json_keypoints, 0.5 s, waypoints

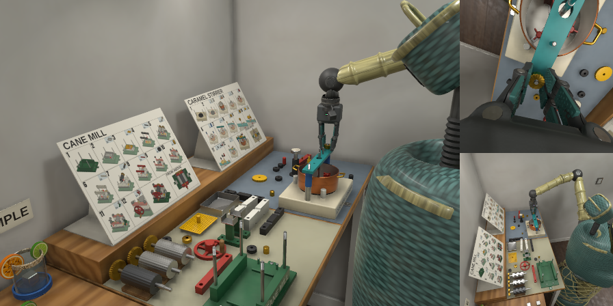R 638 -313 173, -1 0 -100, 85 53 -1, 24. Base. Camera -284 712 632, 79 -51 -34, -55 -83 -3
{"arm": {"points": [639.1, -313.0, 293.2, 619.5, -324.3, 173.3, 656.6, -300.9, 173.1]}, "base": [0.0, 0.0, 0.000]}

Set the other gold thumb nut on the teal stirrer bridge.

{"arm": {"points": [639.9, -312.9, 293.9, 614.5, -327.4, 174.0, 663.4, -297.9, 173.7]}, "base": [0.0, 0.0, -0.001]}
